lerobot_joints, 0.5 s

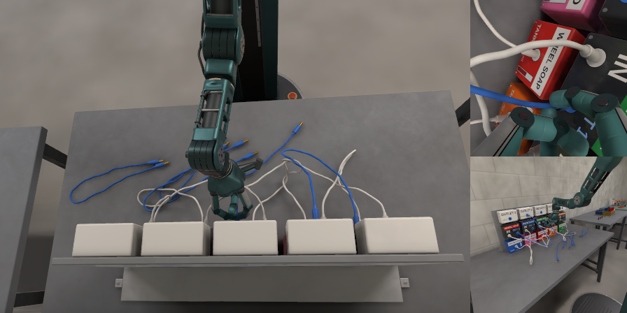R joints 8 29 65 10 -96 -9, 625 -26 921, 63 15 -76, 78 -9 62, 17, tips 0 29 106, 9 5 147, -9 5 147. Torso joints 805. Base. Camera 768 67 1799, -33 -10 -94, 1 99 -11
{"j1.pos": 8.5, "j2.pos": 28.9, "j3.pos": 65.1, "j4.pos": 9.9, "j5.pos": -96.5, "j6.pos": -9.1, "grip.pos": 12, "thumb_x.pos": 0.0, "thumb_y.pos": 29.4, "thumb_z.pos": 105.9, "index_x.pos": 9.2, "index_y.pos": 5.3, "index_z.pos": 146.9, "middle_x.pos": -9.3, "middle_y.pos": 5.4, "middle_z.pos": 146.6, "t1.pos": 805.4, "forward.pos": 0.0, "left.pos": 0.0, "turn_left.pos": 0.0}

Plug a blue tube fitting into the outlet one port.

{"j1.pos": 8.5, "j2.pos": 28.6, "j3.pos": 65.7, "j4.pos": 9.9, "j5.pos": -96.8, "j6.pos": -9.1, "grip.pos": 23, "thumb_x.pos": 0.0, "thumb_y.pos": 29.3, "thumb_z.pos": 106.0, "index_x.pos": 20.4, "index_y.pos": 11.9, "index_z.pos": 152.9, "middle_x.pos": -20.7, "middle_y.pos": 12.0, "middle_z.pos": 152.6, "t1.pos": 805.4, "forward.pos": -0.1, "left.pos": 0.0, "turn_left.pos": 0.0}
